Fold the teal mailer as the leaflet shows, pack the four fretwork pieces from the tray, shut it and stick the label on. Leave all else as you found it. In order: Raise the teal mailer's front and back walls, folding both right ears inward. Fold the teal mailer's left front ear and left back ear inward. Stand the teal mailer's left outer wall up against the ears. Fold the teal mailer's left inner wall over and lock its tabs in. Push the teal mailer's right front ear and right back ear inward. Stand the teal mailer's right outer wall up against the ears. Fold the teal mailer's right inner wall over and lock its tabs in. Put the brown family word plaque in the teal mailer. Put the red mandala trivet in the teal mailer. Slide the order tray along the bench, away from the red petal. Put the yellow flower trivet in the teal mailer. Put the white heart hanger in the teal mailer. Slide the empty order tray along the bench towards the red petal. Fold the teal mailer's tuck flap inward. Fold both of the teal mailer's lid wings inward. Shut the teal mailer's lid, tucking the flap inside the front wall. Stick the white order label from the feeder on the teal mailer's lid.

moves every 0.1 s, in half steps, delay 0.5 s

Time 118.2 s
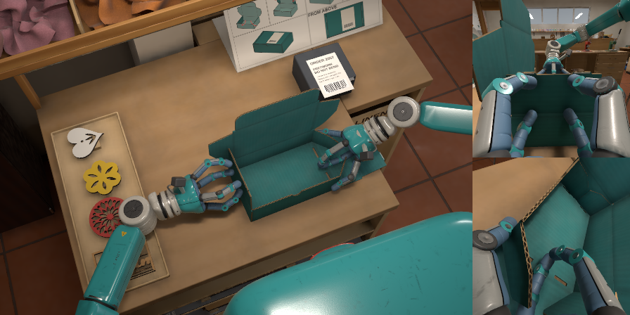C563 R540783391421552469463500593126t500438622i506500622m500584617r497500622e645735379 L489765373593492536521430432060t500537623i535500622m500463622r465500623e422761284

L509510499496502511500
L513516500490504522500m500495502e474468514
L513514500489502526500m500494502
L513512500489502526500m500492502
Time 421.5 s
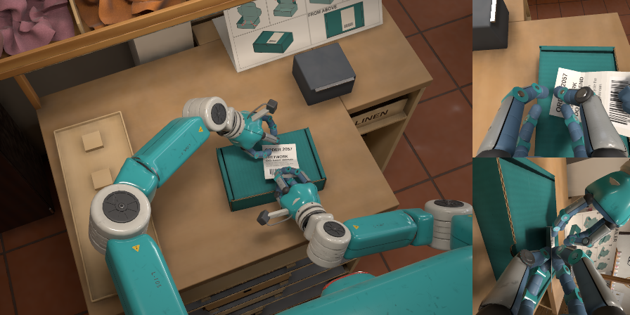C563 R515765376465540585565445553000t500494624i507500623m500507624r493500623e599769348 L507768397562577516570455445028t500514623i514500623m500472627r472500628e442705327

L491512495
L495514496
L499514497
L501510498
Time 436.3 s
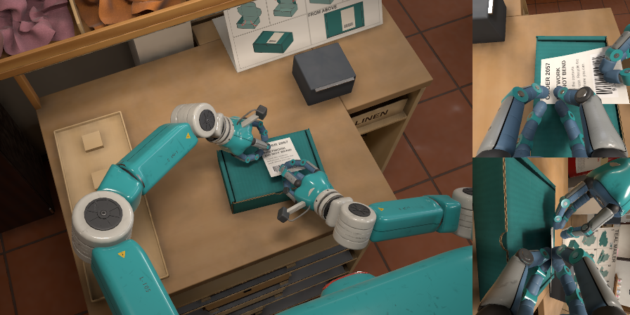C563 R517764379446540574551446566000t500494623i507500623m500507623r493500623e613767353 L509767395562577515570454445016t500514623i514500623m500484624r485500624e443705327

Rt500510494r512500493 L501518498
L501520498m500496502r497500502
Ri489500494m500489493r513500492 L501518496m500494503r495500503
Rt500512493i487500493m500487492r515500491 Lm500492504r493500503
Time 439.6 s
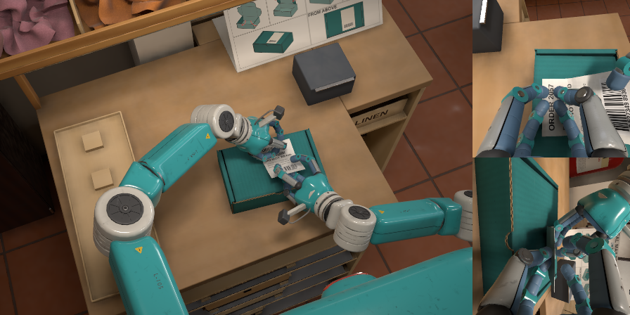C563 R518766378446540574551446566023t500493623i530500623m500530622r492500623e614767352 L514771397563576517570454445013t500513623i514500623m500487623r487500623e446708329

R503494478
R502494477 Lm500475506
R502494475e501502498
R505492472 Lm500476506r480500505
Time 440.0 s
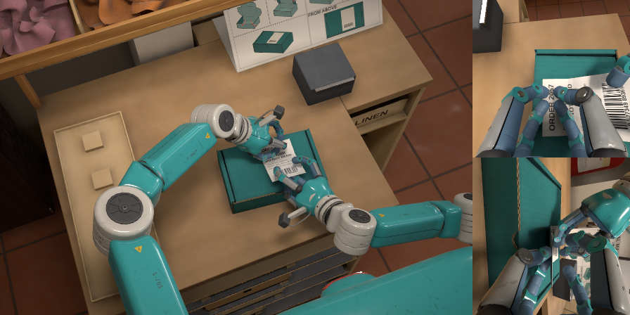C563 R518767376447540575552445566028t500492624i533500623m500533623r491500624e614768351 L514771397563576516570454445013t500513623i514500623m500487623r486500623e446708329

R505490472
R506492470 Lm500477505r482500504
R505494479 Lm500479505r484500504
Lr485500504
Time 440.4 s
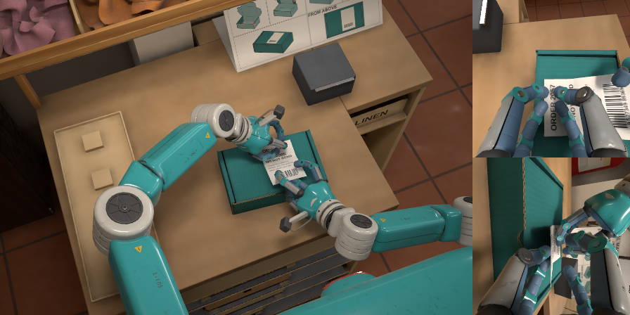C563 R519768374448540575552445566028t500491625i533500623m500533623r491500624e614769350 L515771397563576516570454445016t500513623i514500623m500484624r483500624e446708329

Lm500480505r486500504
R500496494 Lm500481505r487500504
Lm500482505r488500504
L496522499r489500504
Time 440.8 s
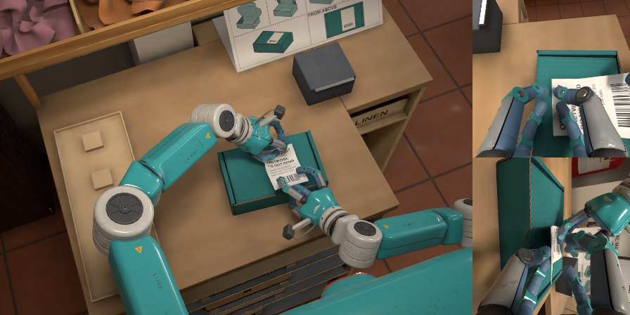C563 R521767370447540575552445566028t500492624i533500623m500533623r492500623e615770349 L515771397563576516570454445017t500513623i514500623m500483624r482500624e446708329

L496508499m500483504r490500504
L496492499m500484504r491500504
L496480499m500485504r492500503
R499498502 L497478497m500490502r496500501
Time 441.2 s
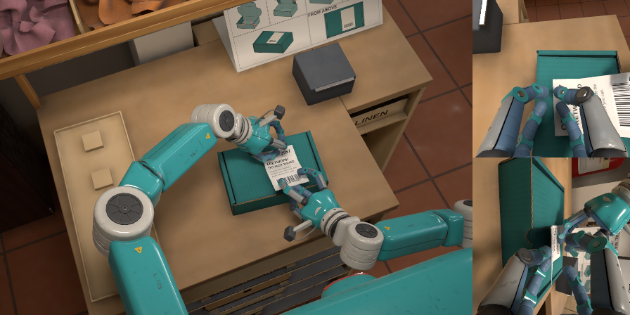C563 R521767370447540575552445566027t500492624i533500623m500533623r492500623e615770349 L515771397563576516570454445017t500513623i514500623m500483625r482500624e446708329

R498498506 L499484497m500497501r507500498
R497498508 Lm500512496r510500496
R497498509 Lm500515495r510500496
R499498510 Lm500513496
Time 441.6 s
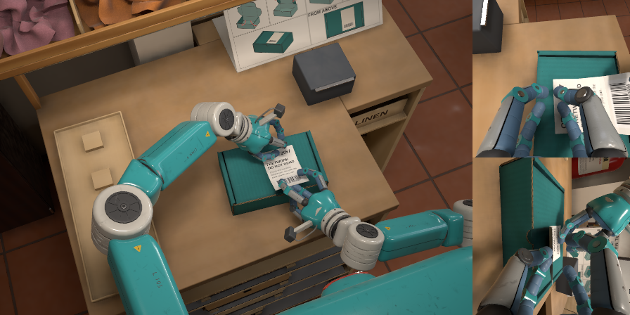C563 R520767370446540574551446566027t500493623i533500623m500533623r492500623e615770348 L514769397562577515570454445026t500514623i514500623m500474628r475500628e445706329

R499496510
R499496508
R499498502 Lm500502499
hold
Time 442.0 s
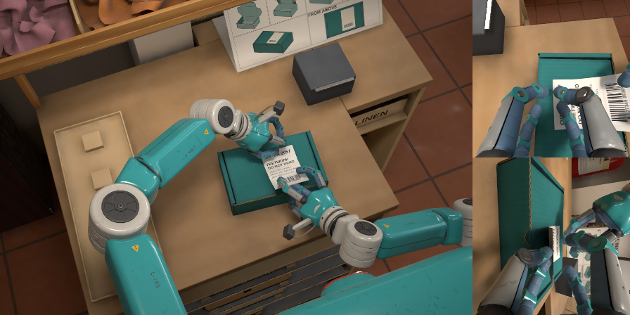C563 R520767371446540574551446567027t500493623i533500623m500533623r492500623e615770349 L514767397562577515570454445021t500514623i514500623m500479626r483500624e445705328

hold
hold
hold
R501498496
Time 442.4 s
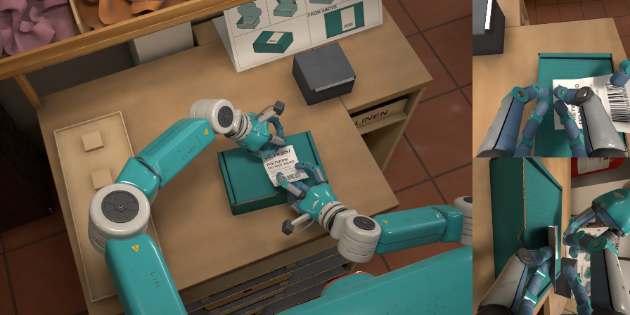C563 R520767373446540574551446566027t500493623i533500623m500533623r492500623e615769350 L514767397562577516570454445015t500513623i514500623m500486624r486500623e445705328

hold
hold
hold
Ri497500501m500497501
hold
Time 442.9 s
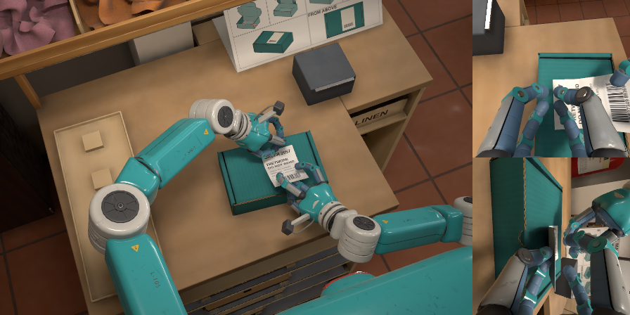C563 R520767373446540574551446566027t500493623i533500623m500533623r492500623e615769349 L514767397562577516570454445014t500513623i514500623m500486623r486500623e445705328

hold
Ri497500501m500497501
Ri497500501m500497501
Ri497500501m500497501
Ri497500500m500497500
Ri496500500m500497500
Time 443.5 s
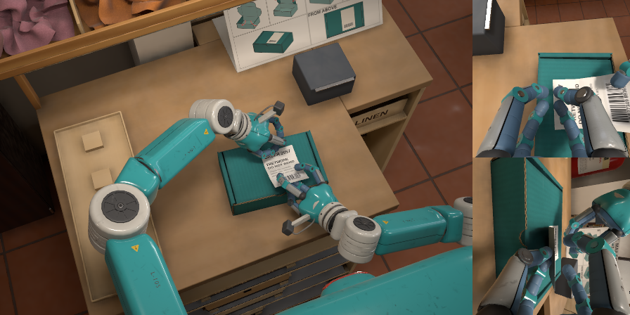C563 R520767373446540574551446566024t500493623i530500625m500530624r492500623e615769349 L514767397562577516570454445014t500513623i514500623m500486623r486500623e445705328

Ri496500500m500497500
Ri496500500m500497500
Ri496500499m500496500
Ri495500499m500496500
Ri495500499m500496499 L499498497
Rm500495499 L490496492
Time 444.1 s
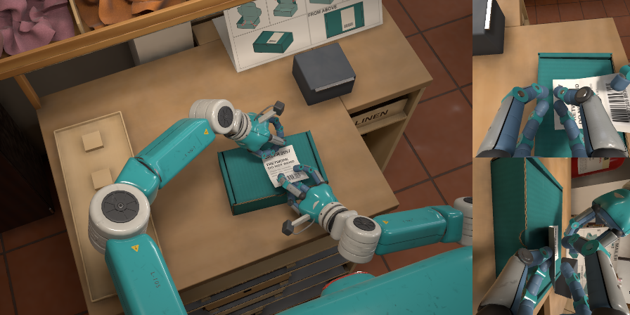C563 R520767373446540574551446566020t500493623i526500625m500526625r492500623e615769349 L514767397562577515570454445014t500513623i514500623m500486623r486500623e445705328

Ri496500499m500495499 L481496487
Ri496500499 L476496483
Ri496500499m500496499 L474494485
Ri496500499m500495499 L476494483
Ri496500499 L476494483
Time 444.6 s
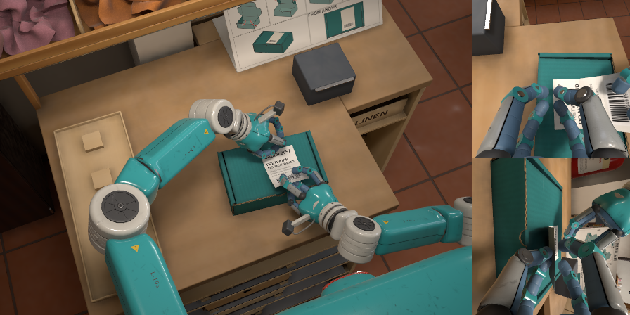C563 R520767373446540574551446566015t500493623i519500624m500521625r492500623e615769349 L514767396562577515570454445014t500513623i514500623m500486623r486500623e444705328

Ri496500499m500495499 L474496485
Ri496500499m500495498 L477496486
Ri496500499m500495498 L487496489
Ri496500499m500495498
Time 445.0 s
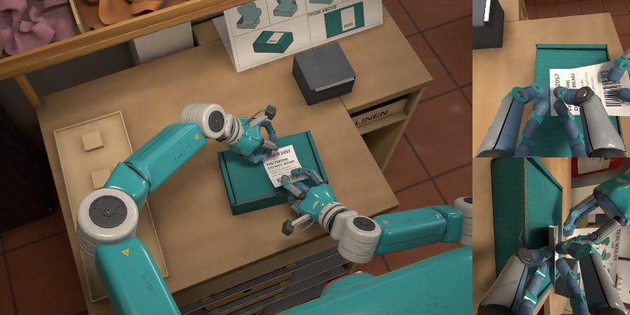C563 R520767373446540574551446566010t500493623i515500623m500516624r492500623e615769349 L508766394562577516570454445014t500513623i514500623m500486623r486500623e439704325

Ri496500499
Ri495500498
hold
hold
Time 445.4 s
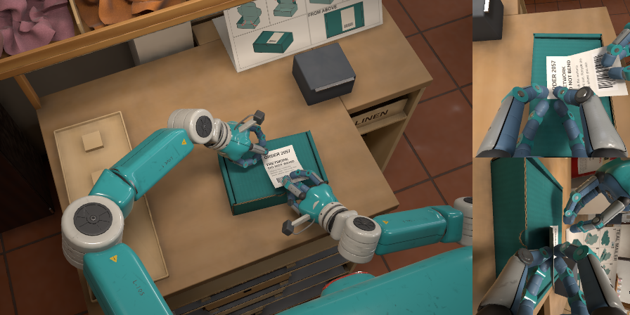C563 R520767373446540574551446566005t500493623i511500622m500511622r492500623e615769349 L503766391562577516570454445014t500513623i514500623m500486623r486500623e434703322

Ri497500499
hold
hold
R497486503500502500500
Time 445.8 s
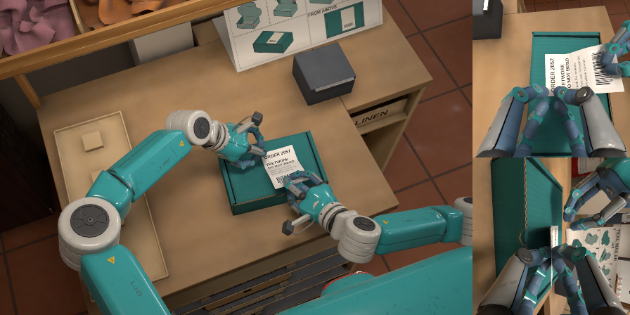C563 R520767373446540574551446566003t500492624i509500622m500509622r492500623e615769349 L503766390562577516570454445014t500513623i514500623m500486623r486500623e434703322

R493474508500504500500
R492470512500504500500e480488516
R494472517
R496476518
R494480517
R495486513
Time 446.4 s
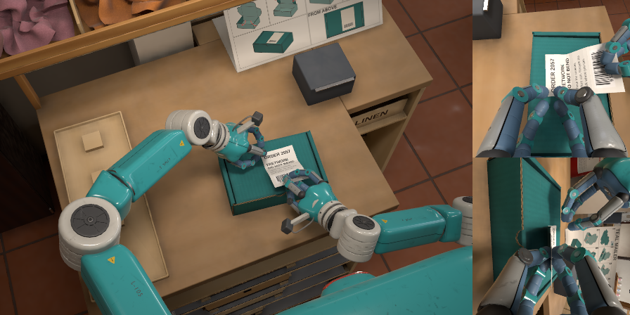C563 R519764374447540575552446566003t500492624i509500622m500509622r492500623e613769350 L503766390562577516570454445014t500513623i514500623m500486623r486500623e434703322

R497496509502500501500
R501508503
R502518494
R503522491
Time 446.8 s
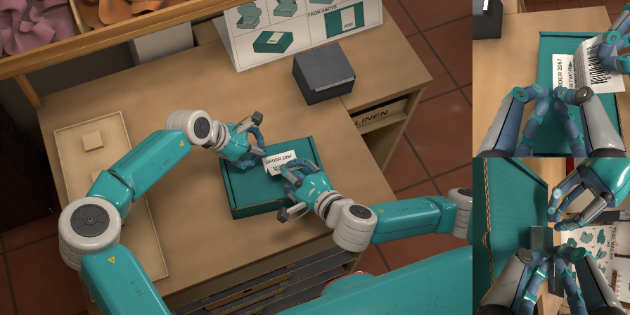C563 R517760378448541575553446565003t500492624i509500623m500509622r491500624e610766353 L503766390562577515570454445014t500513623i514500623m500486623r486500623e434704322

R504524489
R503514492e508502496
R501508496i498500499m500497499
L500498500
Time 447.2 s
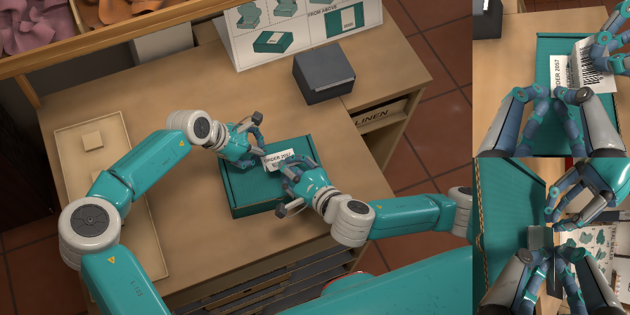C563 R517761379448540576553446565003t500492624i508500622m500509622r492500624e611767353 L503766390562577516570454445014t500513623i514500623m500486623r486500623e434703322

R501506498i499500500
L497500497
Rt500503498 L479510488500502500500
L460522480
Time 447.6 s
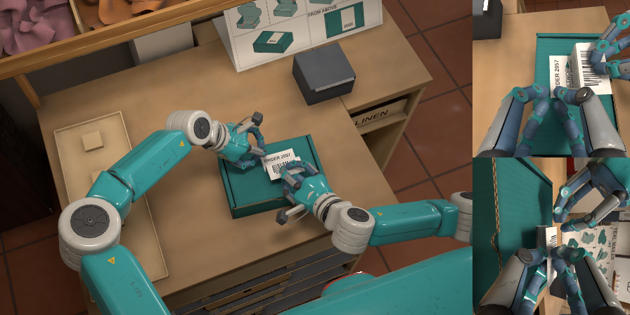C563 R517764378448539576553445564005t500491624i508500622m500510622r492500624e612767352 L503766390562577516570454445014t500513623i514500623m500486623r486500623e434703322

L470520483
L489512494e494502494
L500510500
L500510500
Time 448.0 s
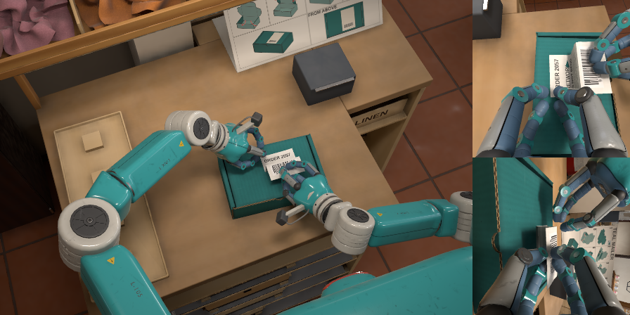C563 R517764377448539576553445564005t500491624i508500622m500510622r492500624e612767352 L501767389562577515570454445014t500513623i514500623m500486623r486500623e433704321

L499512497
L499514497
L501514498m500497502
Lr497500502
